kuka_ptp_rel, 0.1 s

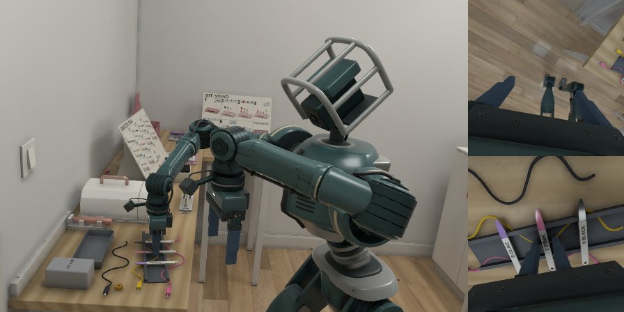R joints 93 49 -111 103 -92 71 -119, 453 -232 24, 0 0 -100, -12 -99 0, 24. L joints 125 53 -104 107 -66 98 -127, 410 239 278, 0 0 -100, 0 -100 0, 110. Torso joints 330. Base. Camera 700 1053 712, -33 -90 -28, -94 32 9

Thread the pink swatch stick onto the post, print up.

R: PTP_REL {A1 -0.04, A2 -0.04, A3 -0.02, A4 -0.05, A5 0.01, A6 0.00, A7 0.00}
R: GRIP(0.0)
